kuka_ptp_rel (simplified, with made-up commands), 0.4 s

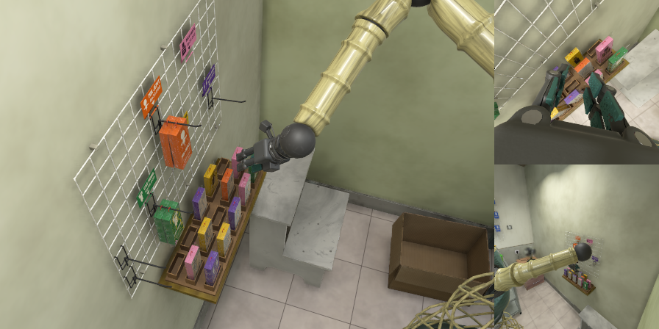R joints 118 46 41 112 55 61 -26, 808 -337 268, 54 -29 -79, -83 -32 -45, 38. Torso joints 782. Base. Camera 740 496 1301, 5 -62 -78, -100 -8 0

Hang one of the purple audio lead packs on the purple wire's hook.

PTP_REL {A1 -5.67, A2 -3.33, A3 5.79, A4 -9.95, A5 23.02, A6 -1.65, A7 -2.75}
